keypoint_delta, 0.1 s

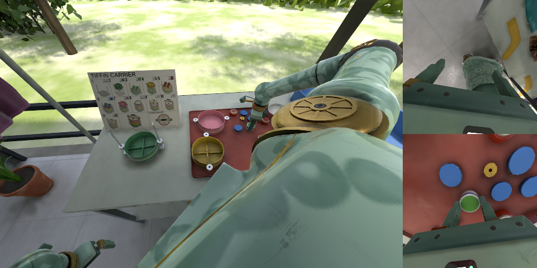R 276 549 502, 0 100 -1, 37 0 93, 44. L -357 618 -58, 0 100 0, 65 0 76, 110. Base. Head -50 52. Camera 1387, 0 78 62, 100 0 0

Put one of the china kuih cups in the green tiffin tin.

R494476497501500505497499496 L500500500
